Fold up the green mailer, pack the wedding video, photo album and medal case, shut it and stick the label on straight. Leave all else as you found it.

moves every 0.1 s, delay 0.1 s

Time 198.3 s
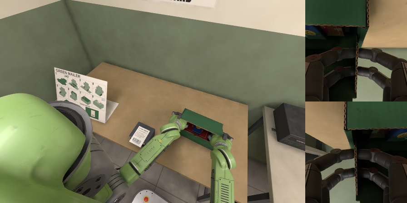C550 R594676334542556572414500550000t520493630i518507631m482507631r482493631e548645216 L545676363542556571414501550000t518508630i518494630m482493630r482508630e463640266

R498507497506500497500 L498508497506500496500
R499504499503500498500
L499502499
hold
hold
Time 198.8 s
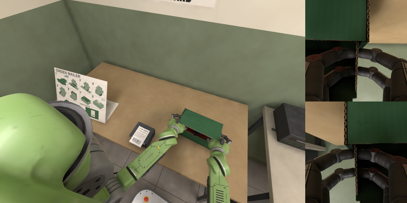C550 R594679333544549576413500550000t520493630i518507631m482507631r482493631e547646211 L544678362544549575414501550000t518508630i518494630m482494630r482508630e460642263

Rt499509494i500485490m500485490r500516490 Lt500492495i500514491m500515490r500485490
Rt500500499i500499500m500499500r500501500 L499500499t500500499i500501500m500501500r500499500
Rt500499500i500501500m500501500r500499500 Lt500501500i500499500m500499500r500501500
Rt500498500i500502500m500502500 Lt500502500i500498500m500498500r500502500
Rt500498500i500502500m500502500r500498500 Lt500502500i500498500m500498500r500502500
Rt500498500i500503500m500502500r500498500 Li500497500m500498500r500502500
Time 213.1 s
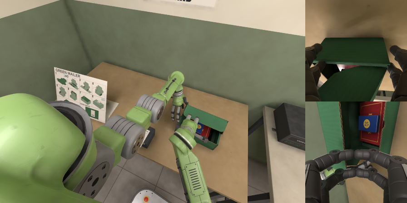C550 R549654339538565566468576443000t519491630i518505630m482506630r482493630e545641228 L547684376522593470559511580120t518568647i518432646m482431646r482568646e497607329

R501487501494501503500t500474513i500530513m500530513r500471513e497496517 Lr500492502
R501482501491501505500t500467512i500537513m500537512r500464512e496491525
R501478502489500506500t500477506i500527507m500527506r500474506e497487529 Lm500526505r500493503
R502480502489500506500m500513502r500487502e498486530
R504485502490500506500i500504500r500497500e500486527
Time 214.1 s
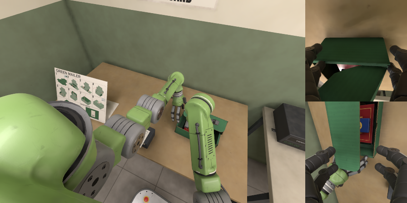C550 R554643342523589539455545422071t519456645i518543645m482544645r482456645e545630252 L547685376523593471559511580120t518568647i518432646m482432647r482568647e497608329

R515499510487500507500
R514499510487500508500 Lr500493501
R514498509488500508500
R514498509488500507500
R514498510488500507500 Lm500527504r500493502
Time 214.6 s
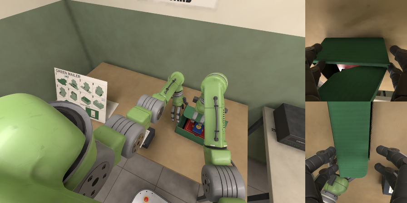C550 R561643347509598515451518415070t519457645i518543645m482544645r482457645e551616266 L547685376522593470559511580120t518568647i518432646m482431646r482568646e497608329

R514499510487500507500
R514499509488500507500
R513499508489500507500
R511500506491500506500
R508499504494500504500
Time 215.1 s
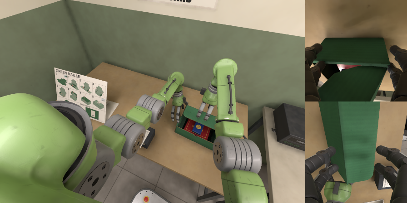C550 R568643352496600492451491414070t519457645i518543645m482544645r482457645e558599281 L547685376522593470559511580120t518568647i518432646m482431646r482568646e497608329

R505499502496500502500
Lm500528504
hold
hold
R500508498500500501500e501495500 Lr500493502e498511494
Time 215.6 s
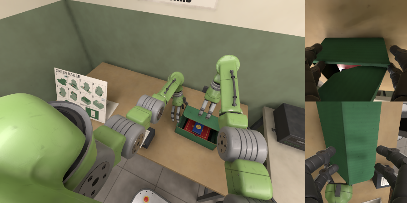C550 R569642352493599487451485414070t519457645i518543645m482544645r482457645e561593286 L547685376522593470559511580120t518568647i518432646m482431646r482568646e497608329

R500516498499500501500e501501500 Lm500528504
R499520497e500511499
R498520496501500499500 Le498509494
R498519496503500498500
R499518495505500498500
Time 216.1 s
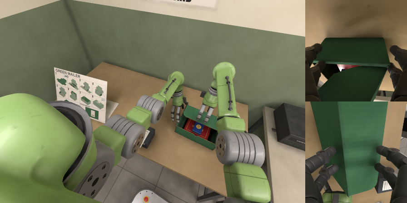C550 R568651351493599487451485414070t519457645i518543645m482544645r482457645e560596284 L547685376522593470559512580120t518568647i518432646m482432646r482568646e497608328

R499516496506500497500
R499515497506500496500i500499500 Lm500528504
R499513498506500496500
R500513498506500497500m500499500 Lr500493503
R500513499506500497500
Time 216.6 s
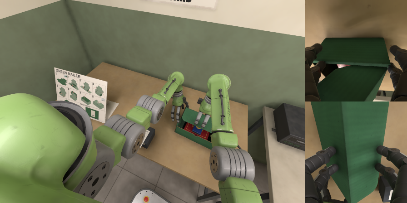C550 R568659350499600498450498413071t519457645i518544645m482544645r482457645e558608277 L547685376522593470559511580120t518568647i518432646m482432646r482568646e497608329

R500513499506500497500
R500513499506500497500m500498500 Lm500528505r500492502
R501513500506500497500i500498500
R501513501506500497500m500498501r500500501
R501513501506500497500m500498501
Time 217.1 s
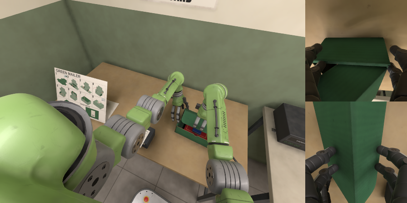C550 R568665351505599509451511414070t519457645i518543645m482543645r482457645e556618271 L547685376523593470559511580120t518568647i518432646m482432647r482568647e497608329

R501513501506500497500
R502513502506500497500 Lr500492501
R502514502505500497500m500498500r500501499
R502516501504500497500
R501515499 Lm500528504
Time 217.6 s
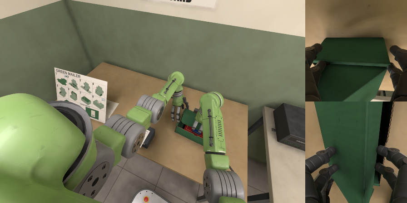C550 R569672352511598519452522415070t519457645i518543645m482543646r482457645e554625265 L547685376522593470559511580120t518568647i518432646m482432647r482568646e497608329

R498513495499500500500i500498501
R497510492497500502500
R497509492496500503500
R498506494r500503501
Rt499504501r500505501
